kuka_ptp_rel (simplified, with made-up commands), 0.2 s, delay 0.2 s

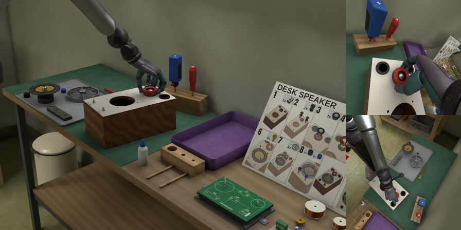R joints 7 59 -20 86 25 2 4, 629 -238 149, 0 1 -100, 76 -65 0, 51, tips 18 13 124, 24 79 125, 6 78 125, -10 42 56, -22 42 51. Torso joints 886. Base. Camera -424 -1494 821, 62 66 -43, 73 -68 1

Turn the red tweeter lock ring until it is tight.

PTP_REL {A1 -5.36, A2 9.33, A3 -12.63, A4 -8.59, A5 0.52, A6 19.94, A7 26.23}
GRIP(36.3)
SET_thumb({thumb_x -1.5, thumb_y -0.2, thumb_z 0.3})
